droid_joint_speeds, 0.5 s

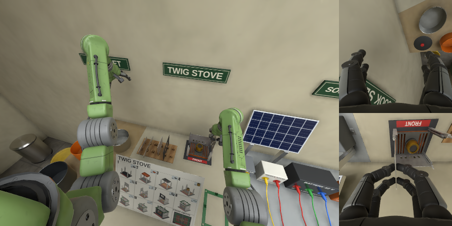R joints -3 -4 72 47 39 -119 -43, 613 -177 204, 31 -1 -95, 7 100 1, 0, tips 18 -5 146, 18 6 146, -18 7 146, -18 -5 146. L joints 20 39 66 31 52 -138 5, 662 411 465, 44 16 -88, -81 48 -32, 126, tips 18 74 147, 18 -74 147, -18 -74 147, -18 74 147. Torso joints 820. Base. Camera 118 16 813, 73 13 -68, 18 -98 0

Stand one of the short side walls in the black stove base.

[0.00, 0.01, -0.04, 0.00, -0.03, 0.05, -0.03, 1.00, 0.000, 0.000, 0.000, 0.000, 0.000, 0.000, 0.000, 0.000, 0.000, 0.000, 0.000, 0.000, 0.00, 0.00, 0.00, 0.00, 0.00, 0.00, 0.00, 0.00, 0.000, 0.000, 0.000, 0.000, 0.000, 0.000, 0.000, 0.000, 0.000, 0.000, 0.000, 0.000, 0.000, 0.000, 0.000, 0.000]
